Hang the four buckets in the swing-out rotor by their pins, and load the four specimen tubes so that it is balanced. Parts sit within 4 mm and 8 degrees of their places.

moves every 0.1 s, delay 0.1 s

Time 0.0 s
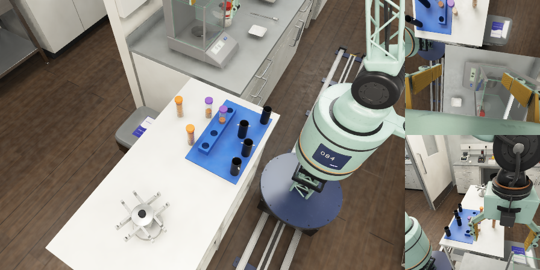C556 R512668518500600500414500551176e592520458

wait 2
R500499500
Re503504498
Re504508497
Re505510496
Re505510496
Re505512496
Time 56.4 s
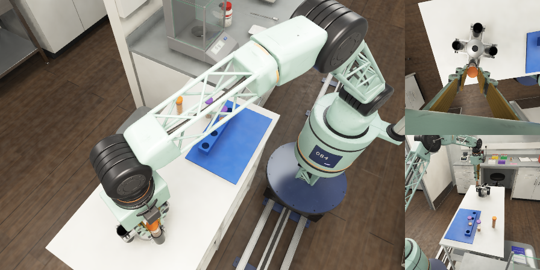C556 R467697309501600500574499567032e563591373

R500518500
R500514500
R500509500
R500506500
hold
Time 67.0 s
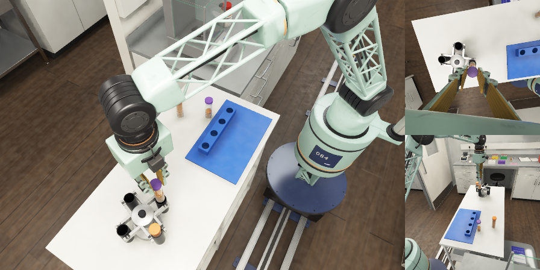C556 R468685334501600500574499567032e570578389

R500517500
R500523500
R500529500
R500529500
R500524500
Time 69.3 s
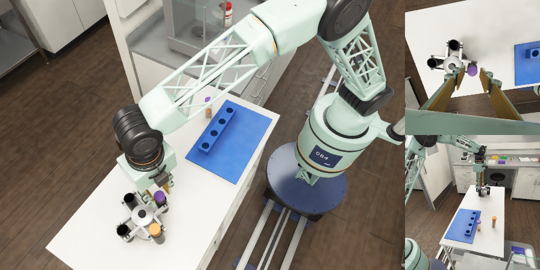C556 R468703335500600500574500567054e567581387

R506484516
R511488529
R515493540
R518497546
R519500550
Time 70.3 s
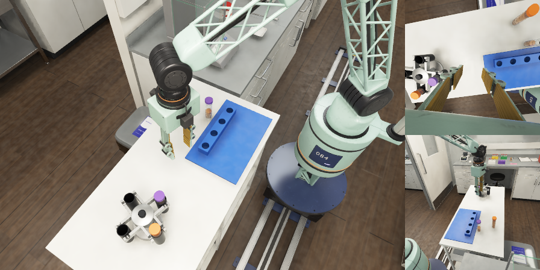C556 R484698375499600499574502567062e584563410

R519499550
R519500550
R519500550
R519499551
R519499551
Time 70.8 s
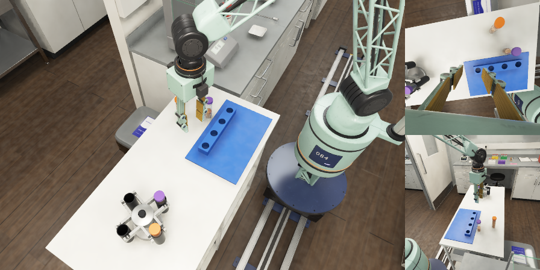C556 R495698405499600498574502567062e597555426

R518500551
R519501550
R518502550
R517505547
R515510542
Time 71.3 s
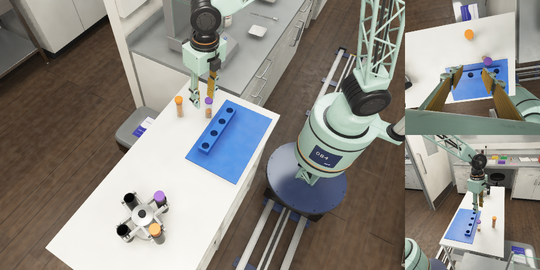C556 R505699432499600498574502567062e605551436

R512515531
R507517521
R504516511
R501510504
R500505500
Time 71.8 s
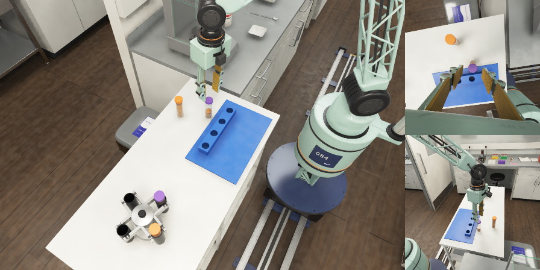C556 R509706442500600499574501567062e605552440

hold
hold
hold
R500503500
R500508500
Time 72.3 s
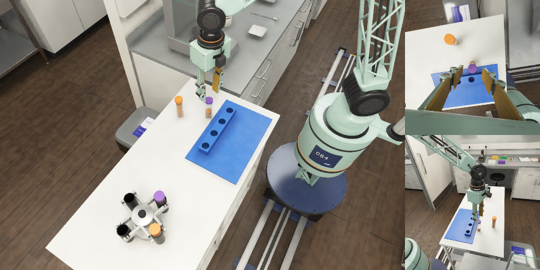C556 R509707442500600500574500567062e603552439

R500513500
R500517500
R500517500
R499515500
R500510500
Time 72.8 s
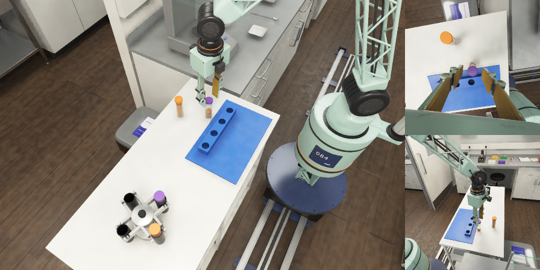C556 R508715442500600500574500567062e598554439

R500507500
R500503500
R500501500
hold
R500500500500500500462
hold
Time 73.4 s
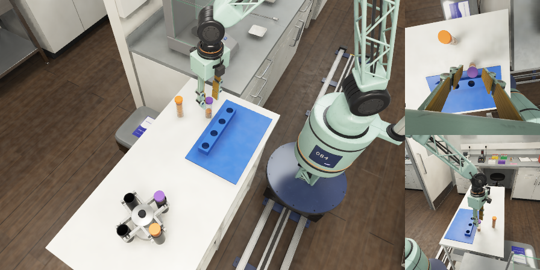C556 R508717442500600500574500567062e597555439

hold
hold
hold
hold
hold
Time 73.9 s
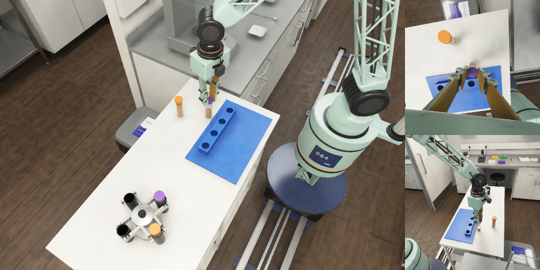C556 R508717442500600500574500567032e597555439

hold
R500500500500500500490
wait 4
R500495500
R500489500
R500480500
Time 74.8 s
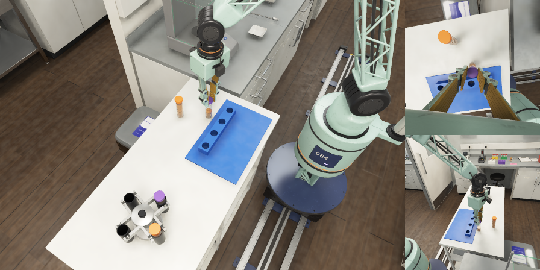C556 R508716442500600500574500567032e599554439

R500473499
R498463495
R494457489
R488458478
R483463468
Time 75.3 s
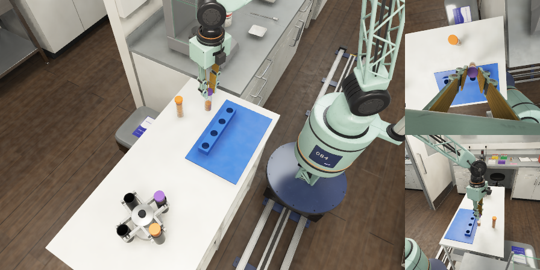C556 R507700440499600500574501567032e607551438

R479471460
R477476456
R475483453
R474487452
R474491451
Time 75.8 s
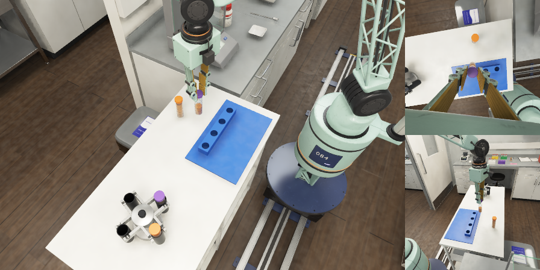C556 R495683416501600502574498567032e602553429

R474494450
R474496450
R474497450
R474499450
R473500450
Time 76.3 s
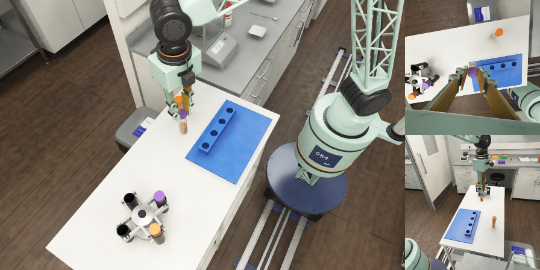C556 R483680393501600502574498567032e591558419

R473501450
R473502450
R474502450
R474502449
R474502450
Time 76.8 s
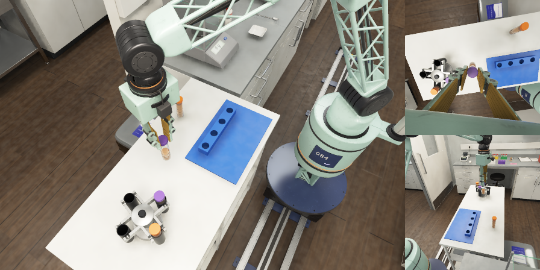C556 R470680366501600502574498567032e576569406

R473502450
R473502450
R473502449
R473503449
R474503450
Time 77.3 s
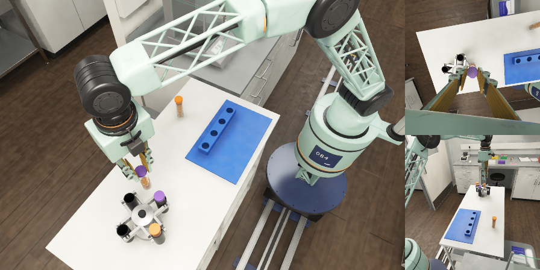C556 R455679337501600501574498567032e558589386

R475503452
R476503455
R479505462
R485507471
R491507482
